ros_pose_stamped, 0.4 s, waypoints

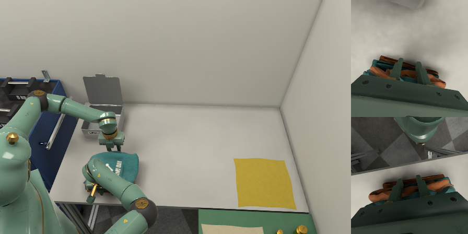R 309 141 51, 5 7 -100, -82 57 0, 36. L 431 319 48, -5 -7 -100, 81 -58 0, 35. Base. Camera 252 -489 1131, 38 56 -74, 83 -56 -1
right_pose: {position: {x: 0.3091, y: 0.1409, z: 0.0506}, orientation: {x: -0.463, y: 0.886, z: 0.017, w: 0.037}}
right_gripper: {position: 0.0357}
left_pose: {position: {x: 0.4310, y: 0.3189, z: 0.0480}, orientation: {x: 0.888, y: 0.458, z: -0.040, w: 0.021}}
left_gripper: {position: 0.0345}
base: {forward: 0.0000, left: 0.0000, turn_left: 0.000}

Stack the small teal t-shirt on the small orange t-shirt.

right_pose: {position: {x: 0.3357, y: 0.0962, z: 0.1598}, orientation: {x: -0.460, y: 0.886, z: 0.027, w: 0.061}}
left_pose: {position: {x: 0.4896, y: 0.3188, z: 0.1565}, orientation: {x: 0.886, y: 0.458, z: -0.064, w: 0.034}}
base: {forward: -0.0001, left: 0.0001, turn_left: 0.000}
